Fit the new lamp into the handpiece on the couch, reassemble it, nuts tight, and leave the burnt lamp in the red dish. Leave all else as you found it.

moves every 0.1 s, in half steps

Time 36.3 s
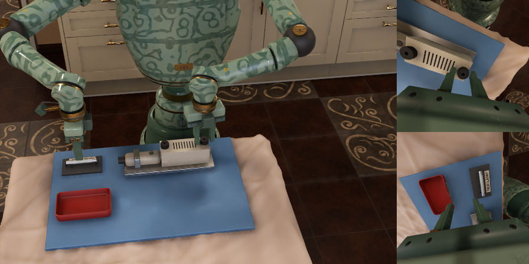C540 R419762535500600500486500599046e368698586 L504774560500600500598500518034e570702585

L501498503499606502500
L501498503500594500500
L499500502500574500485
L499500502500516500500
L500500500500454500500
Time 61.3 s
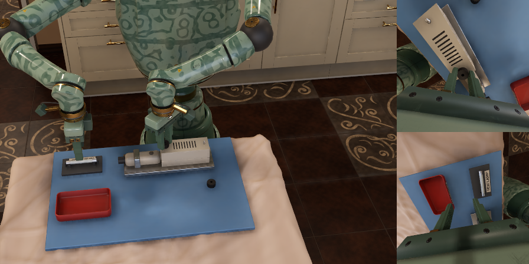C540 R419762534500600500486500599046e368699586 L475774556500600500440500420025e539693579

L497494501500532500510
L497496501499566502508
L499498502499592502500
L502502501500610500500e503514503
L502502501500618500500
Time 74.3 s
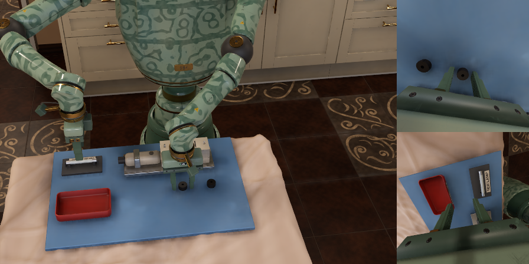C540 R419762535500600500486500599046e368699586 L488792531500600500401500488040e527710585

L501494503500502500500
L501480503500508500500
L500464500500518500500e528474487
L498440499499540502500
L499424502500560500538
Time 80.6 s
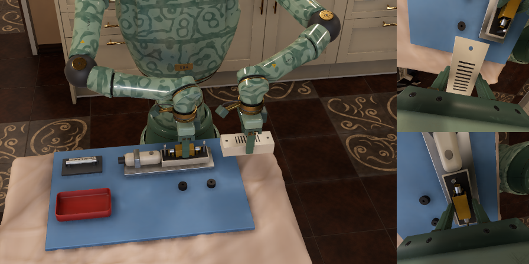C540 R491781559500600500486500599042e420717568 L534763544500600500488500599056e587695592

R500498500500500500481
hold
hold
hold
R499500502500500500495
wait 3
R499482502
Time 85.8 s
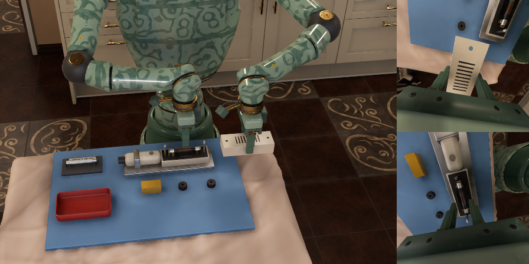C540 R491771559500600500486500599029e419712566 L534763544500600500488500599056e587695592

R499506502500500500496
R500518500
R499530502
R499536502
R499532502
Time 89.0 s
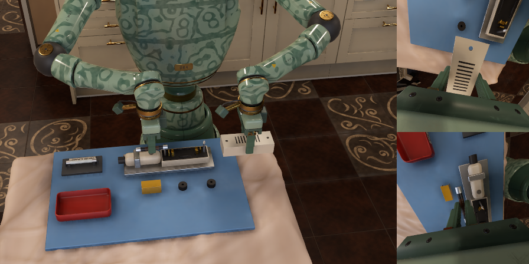C540 R468766542500600500485500599011e400707568 L534763544500600500488500599056e587695592

R398510430
R398516430
R400526431500498500500
R405532435
R413534440499498502500
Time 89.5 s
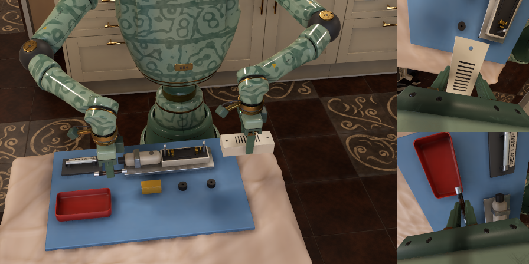C540 R438772522501600501484499599011e389708573 L534763544500600500488500599056e588695592

R421532448
R435528457
R449524466
R463516474
R476510483500498500500
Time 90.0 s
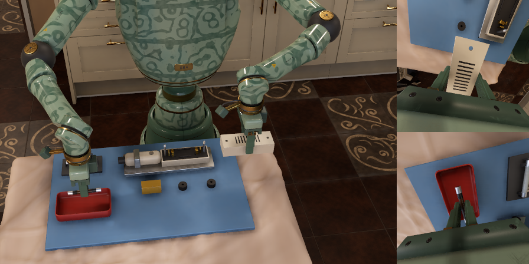C540 R423779511500600501483499599011e389710574 L534763544500600500488500599056e587695592

R490504492
hold
R500498500497500501500
hold
hold
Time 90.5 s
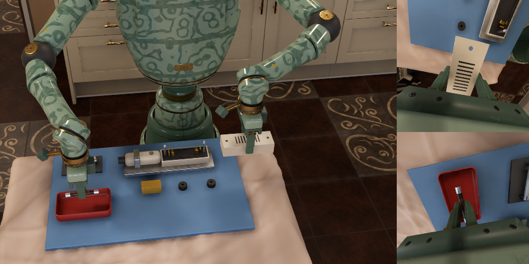C540 R422779511500600500482500598011e390710574 L534763544500600500488500599056e587695592

R502514501
R502530501
R501542503
R499544502
R499534502
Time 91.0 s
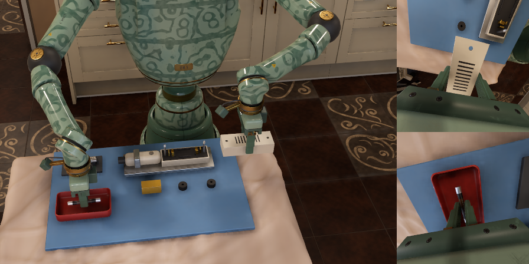C540 R423788511500600500482500598011e393714574 L534763544500600500488500599056e587695592

R499524502
R500512500
hold
hold
R499498502500500500511
hold
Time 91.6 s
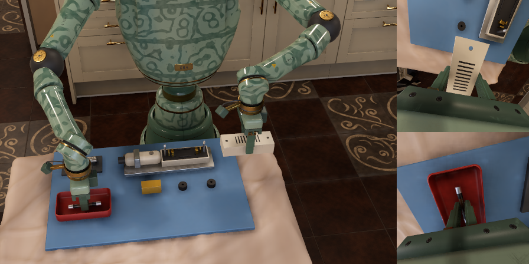C540 R423791511500600500482500598016e395715574 L534763544500600500488500599056e587695592

hold
hold
R500496500
R500482500
R499466502
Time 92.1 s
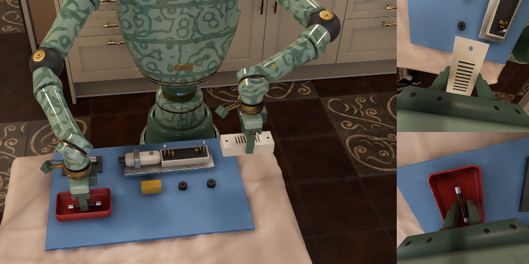C540 R423790511500600500482500598022e394714574 L534763544500600500488500599056e587695592

R498452510
R496448522500500500510
R490462552
R482482579
R477496598501502498500
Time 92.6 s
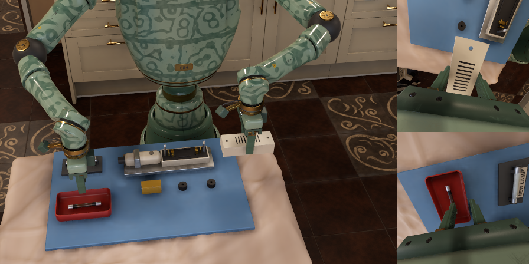C540 R420780521500600499482501598032e380710580 L534763544500600500488500599056e587695592

R476500604
R480504599502502501500
R483506586
R486508572503502499500
R487508559
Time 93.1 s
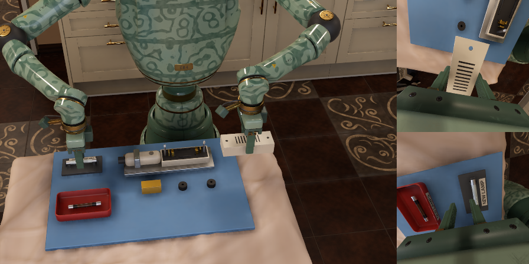C540 R415780545500600499484501599032e365706594 L534763544500600500488500599056e587695592

R490506543
R494502528
R499502515
R498500506500502500500
hold
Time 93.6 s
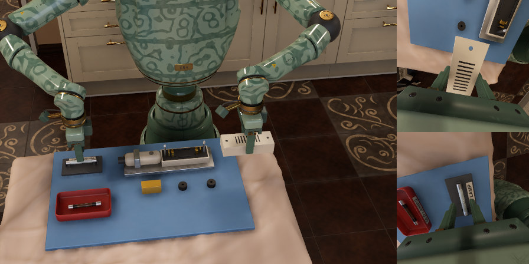C540 R414781552500600500485500599032e362705598 L534763544500600500488500599056e587695592

hold
R500516500500500500494
R500530500500502500500
R500532500
R499524502
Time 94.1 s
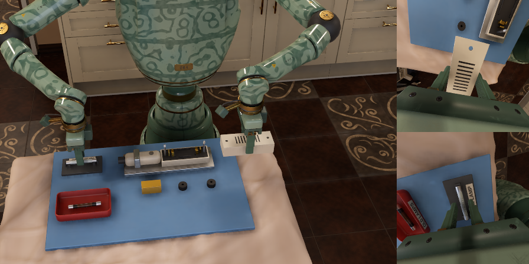C540 R414786552500600500486500599026e363707598 L534763544500600500488500599056e587695592

R499514502
hold
hold
R500498500500500500483
hold
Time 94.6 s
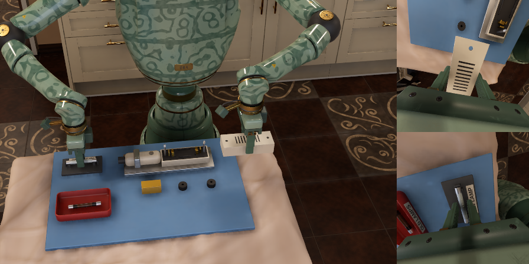C540 R413788552500600500486500599011e363708598 L534763544500600500488500599056e587695592

hold
hold
R499498502500500500497
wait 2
R502482501
R502460501
R502436501
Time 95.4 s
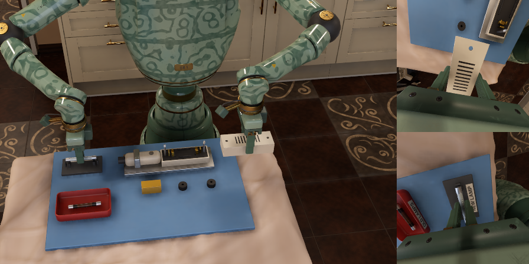C540 R414784552500600500486500599011e362706598 L534763544500600500488500599056e587695592

R508422501
R527422501
R550434503
R579458506
R602482508e553518438
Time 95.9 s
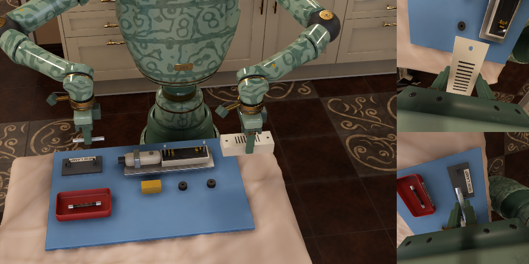C540 R421767553500600500486500599011e364702593 L534762544500600500488500599056e587695592

R615494511
R618498509
R620500510
R619498512
R617498511
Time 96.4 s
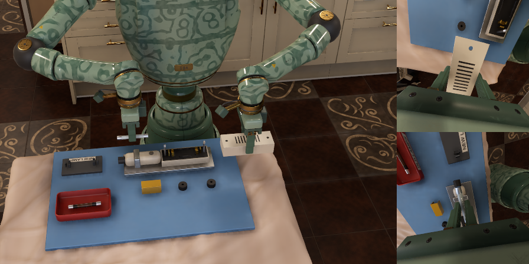C540 R456766555500600500486500599011e386708575 L534762544500600500488500599056e588695592

R617500511
R615498511
R611500511
R590510510e584518491
R564522505
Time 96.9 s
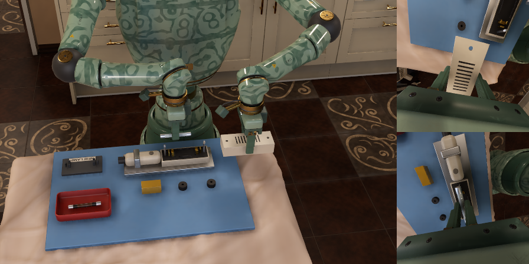C540 R486767558499600501486499599011e414711566 L534763544500600500488500599056e588695592

R535538502
R512548502
R501544503
R497530501
R497514501
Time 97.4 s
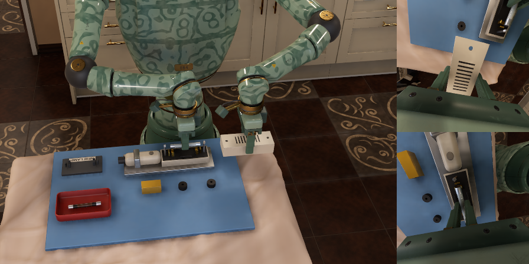C540 R491777559500600501486499599011e419718569 L534763544500600500488500599056e587695592

R498504499
hold
hold
hold
R499502502
R497504501
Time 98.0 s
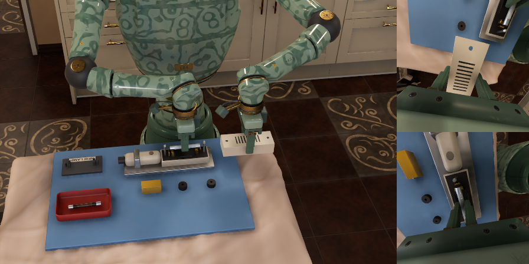C540 R491778559500600500486500599011e419719569 L534763544500600500488500599056e587695592

R498506499
hold
R499502502
hold
hold
R500500500
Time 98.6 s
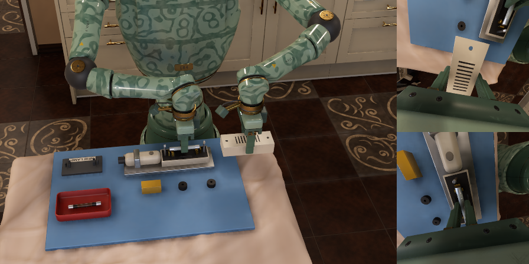C540 R490779558500600500486500599011e419719570 L534763544500600500488500599056e587695592

R500502500
hold
R499504502
R499508502
R500510500
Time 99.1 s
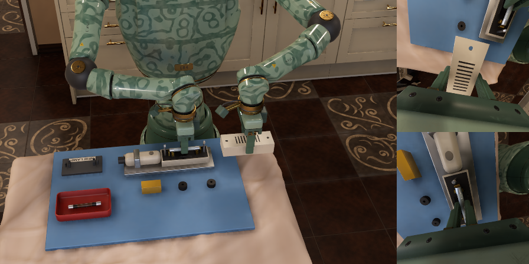C540 R490781558500600500486500599011e419720570 L534763544500600500488500599056e587695592

hold
hold
R499500502500498500512
hold
R500500500500500500500
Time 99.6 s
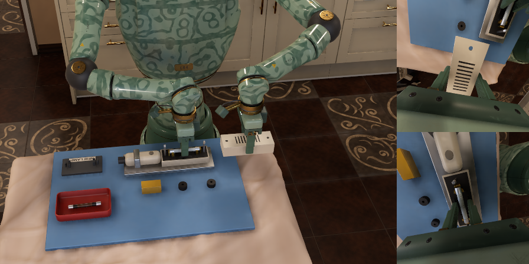C540 R490781558500600501485499599023e419720570 L534763544500600500488500599056e587695592

R500488500
R499470502
R497454497
R493444489500500500525
R479456471
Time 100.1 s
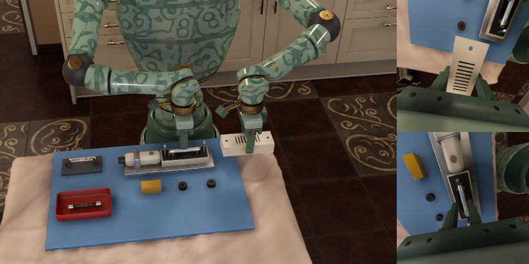C540 R490774558500600500485500599023e418715567 L534763544500600500488500599056e587695592

R459478449
R443496428
R438506420
R440520425
R449532436
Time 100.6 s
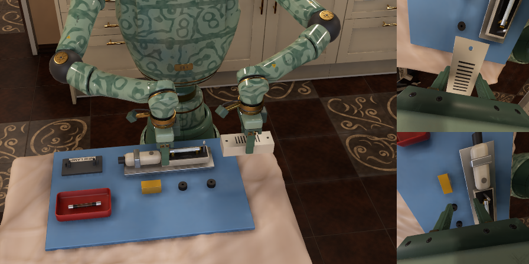C540 R476772539500600501485499599048e409713568 L534763544500600500488500599056e588695592

R459540451
R470542466
R479536475
R488526485
R495516492
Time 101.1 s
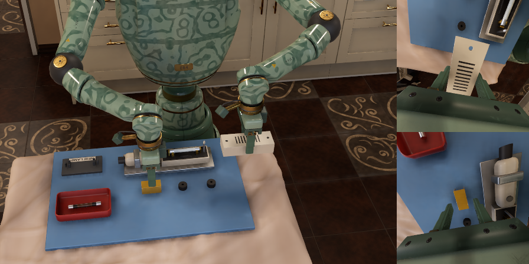C540 R468782529500600501485499599048e409716570 L534763544500600500488500599056e588695592

R497506497
hold
hold
R499502502499500502494
R499516502
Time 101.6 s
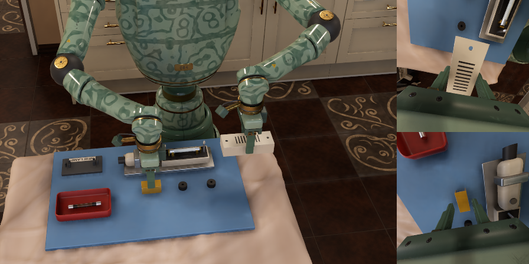C540 R468783528500600500485500599042e409717570 L534762544500600500488500599056e587695592

R499528502500498500500
R500530500
R499526502
R501514503
hold
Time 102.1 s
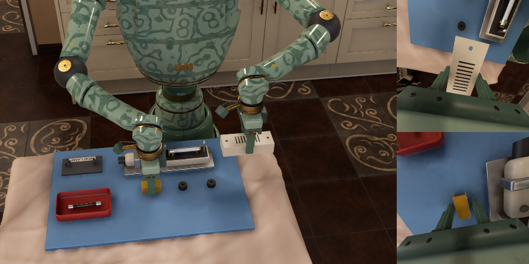C540 R468790529500600500485500599042e411720571 L534763544500600500488500599056e587695592

R500498500
R498500499500500500481
hold
hold
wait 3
R500480500
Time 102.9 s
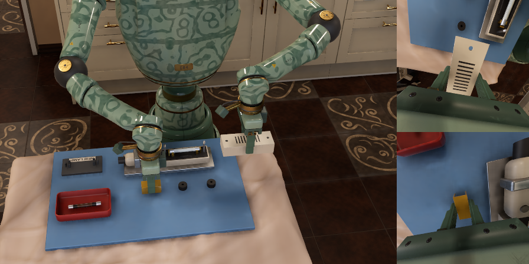C540 R468790528500600500485500599028e411720571 L534763544500600500488500599056e587695592

R502458501
R501434503
R502420505500500500500
R512420515
R526432533
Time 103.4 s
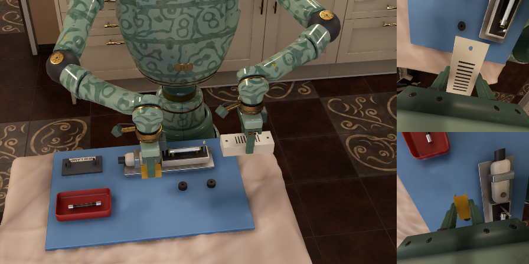C540 R468775529500600500485500599028e407712568 L534762544500600500488500599056e587695592

R545456557
R561480578500502500500
R568494587
R567498589
R558508575e540516502
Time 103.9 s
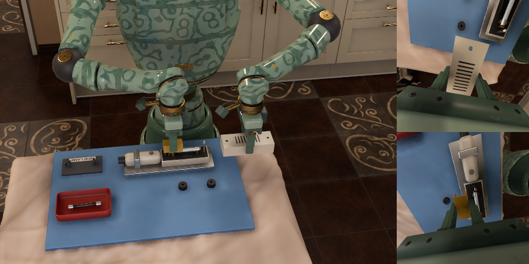C540 R484767550500600499485501599028e414711566 L534763544500600500488500599056e587695592

R545518557
R525536535
R509548516
R502542505
R499528502
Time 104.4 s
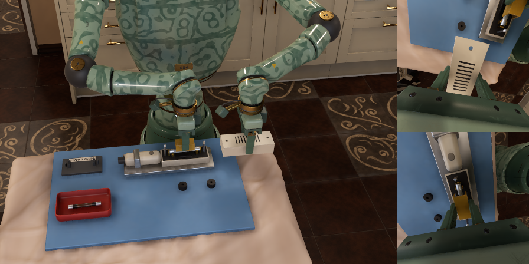C540 R491776559500600500485500599028e419717569 L534763544500600500488500599056e587695592

R500514500
hold
hold
hold
R497500501
R497502501
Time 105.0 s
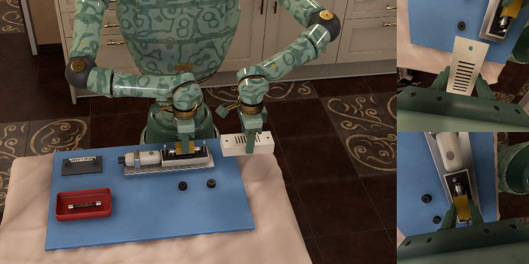C540 R491778558500600500485500599028e419719569 L534763544500600500488500599056e587695592

R500504500
R500504500
R500504500
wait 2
R499500502
hold
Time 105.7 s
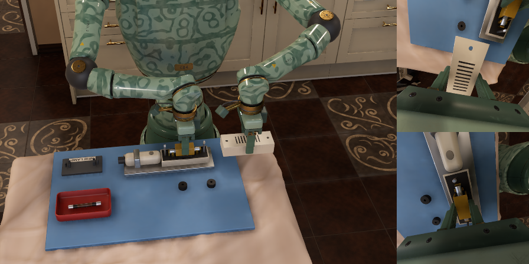C540 R491780558500600500485500599028e419719570 L534763544500600500488500599056e587695592

hold
R501498503
R502498501
hold
R500500500
R499502502
R499506502
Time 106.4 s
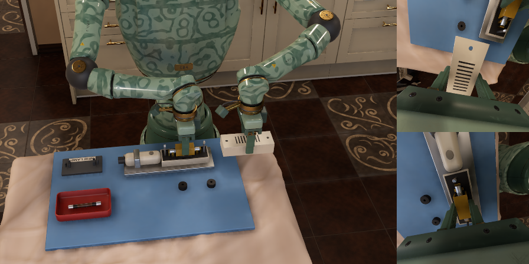C540 R491780558500600500485500599028e419720570 L534763544500600500488500599056e587695592

R500506500
hold
hold
R500502500500500500515
R500500500
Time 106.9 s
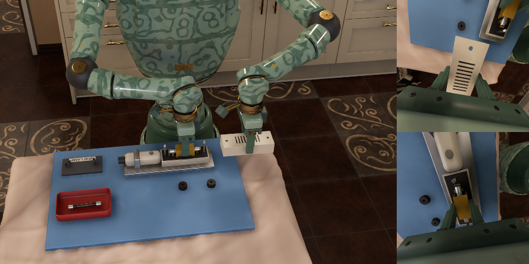C540 R491781558500600500485500599041e420720570 L534763544500600500488500599056e587695592

hold
R499498502
R499488502
R499468502
R496450499
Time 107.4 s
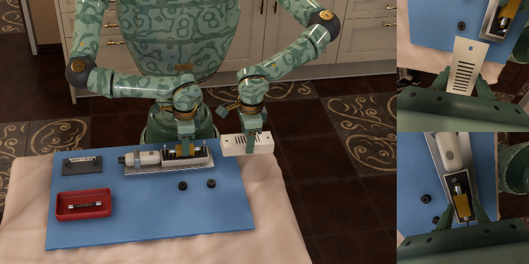C540 R491778558500600500485500599043e419718569 L534763544500600500488500599056e587695592

R487438495
R464442489 L490498505
R429464478 L471498509
R400480470e410488514 L447496517
R385488466e401492525 L423496523
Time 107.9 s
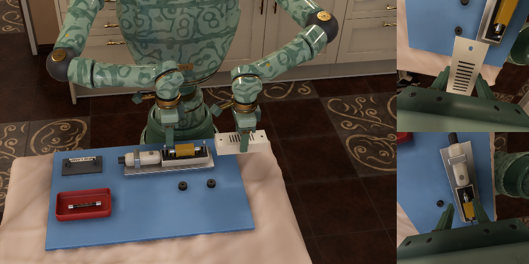C540 R476766554500600500485500599043e405711568 L528762546500600500488500599056e585694590

R381490465 L403498530
R381490465 L391496535
R379492464 L386496537
R381492465 L386498537500500500500
R387490467 L405508531
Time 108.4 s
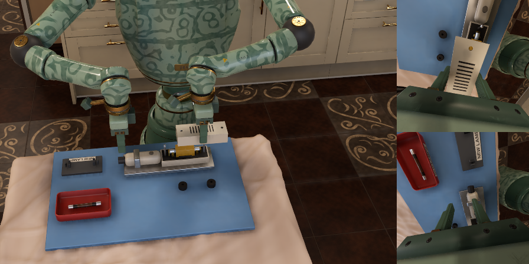C540 R444764543500600500485500599043e380706578 L499762555500600500488500599056e566694582

R396492470 L435526521
R410494473 L465544513
R425494477 L487554506
R445494482 L499552502
R462496488 L502540501
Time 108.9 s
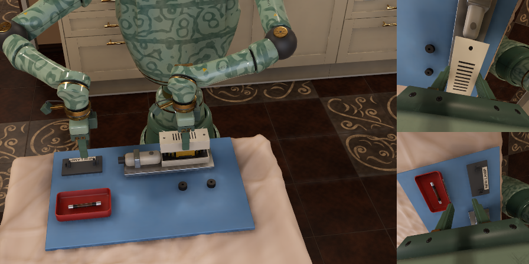C540 R421762536500600500485500599043e369701587 L489773558500600500488500599056e557702582

R475496493 L502524501
hold
hold
hold
hold
hold
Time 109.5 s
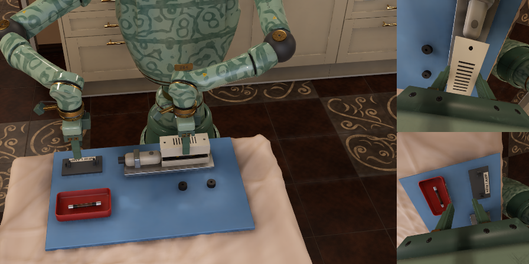C540 R418762535500600500485500599043e368701588 L489776558500600500488500599056e556704582

L500502500
L500504500
L499504502
L499502502
L500502500
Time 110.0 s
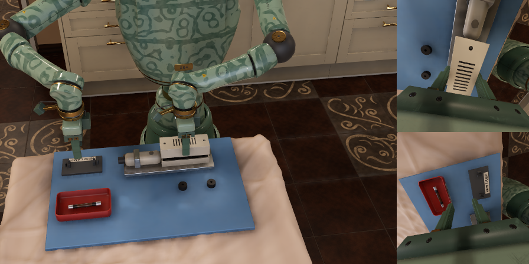C540 R418762535500600500485500599043e368701588 L489778558500600500488500599056e556705582

L500502500
hold
hold
L499500502
L499502502
L502506501
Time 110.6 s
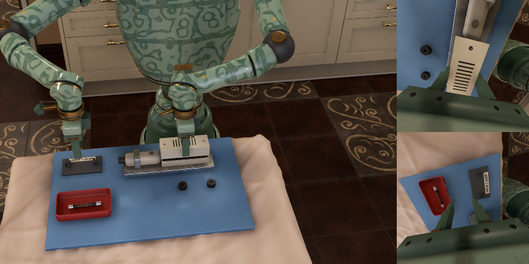C540 R418762535500600500485500599043e368701588 L489778558500600500488500599056e556705582

L502508501
L500510500
L499510502
L499506502
hold
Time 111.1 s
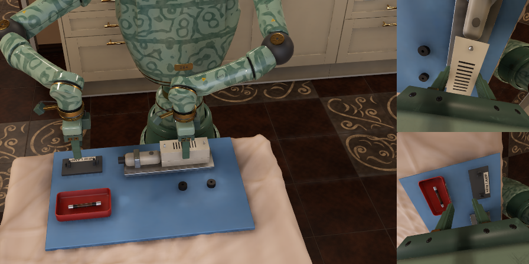C540 R418762535500600500485500599043e368701588 L489781558500600500488500599056e555707583

hold
L500500500500500500516
hold
hold
hold
L502494501
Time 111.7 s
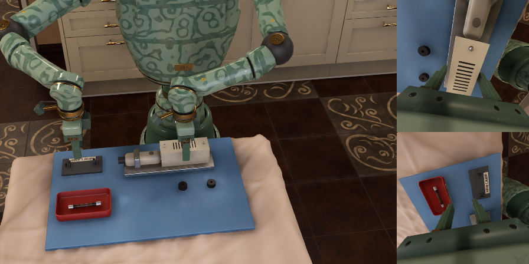C540 R418762535500600500485500599043e368701588 L489781558500600500488500599072e555707583

L500478500
L500462500500498500500
L499446497500492500500
L499442487500480500500
L498460459500458500500
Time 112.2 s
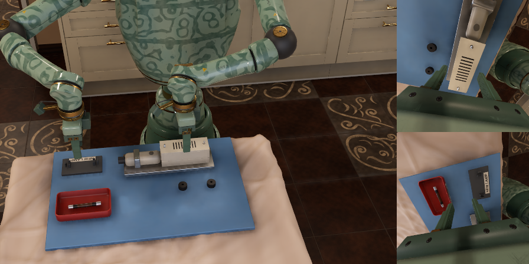C540 R418762535500600500485500599043e368701588 L489772557500600500483500599072e556700581

L498484431500438500472
L497502416502424501500
L496518413500418500500
L498538431498416499500
L499554451498414499500
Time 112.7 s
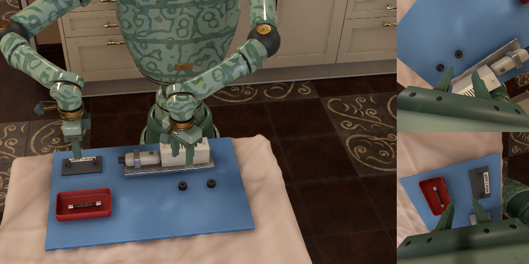C540 R418762535500600500485500599043e368701588 L488772536500600501422500562044e543699580

L500558470498416499500
L500554483498418499500
L500540489498424499500
L500528494498436499500
L501514498498462499500
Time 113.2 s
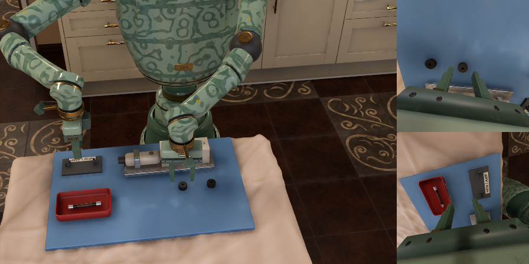C540 R418762535500600500485500599043e368701588 L488785531500600500400500494044e533706583

hold
hold
L500502500499500502492
L500514500
L501528503
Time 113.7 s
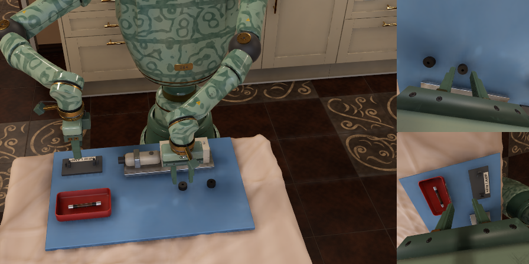C540 R418762535500600500485500599043e368701588 L488787530500600500401500488036e532707583

L501530503
L499522502
L499512502
hold
hold
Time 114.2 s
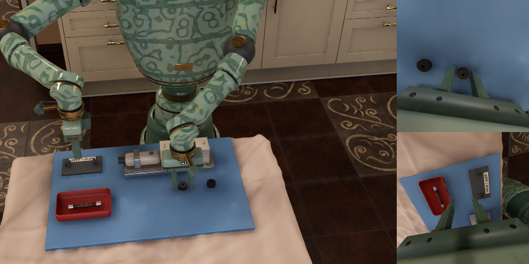C540 R418762535500600500485500599043e368701588 L488792531500600500401500488036e529710585

L500500500500502500484
hold
hold
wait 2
L501498503500498500494
hold
